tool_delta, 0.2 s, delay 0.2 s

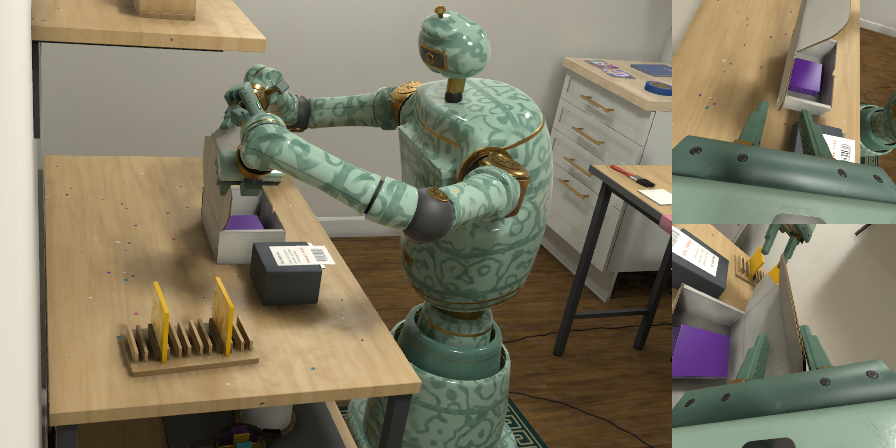R -136 606 1653, -22 29 -93, -49 -86 -15, 41. L -99 623 1421, -23 71 66, 95 2 32, 40. Base. Camera 828, 6 43 90, 99 -13 0

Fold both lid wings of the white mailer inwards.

R492524436524498532500 L500500500
